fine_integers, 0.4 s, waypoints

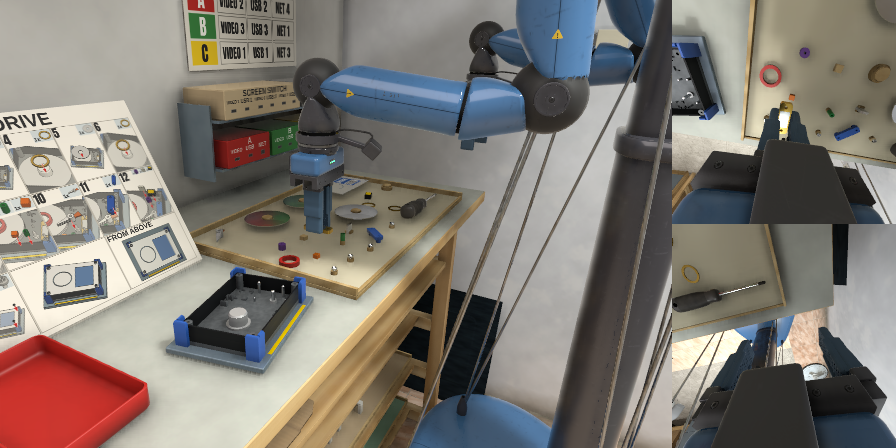R 220 -226 152, 0 0 -100, -6 -100 0, 94. L 349 272 81, 0 -1 -100, 5 -100 1, 16. Base. Camera -31 899 360, 45 -82 -36, -87 -49 2
22013,-22609,15244,31379,-893,-12,9400,34909,27203,8077,31300,783,20,1588,0,0,0

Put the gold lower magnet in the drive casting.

22026,-22615,15229,31371,-893,-18,9400,34207,38426,8057,31330,2692,62,800,21,-6,-1
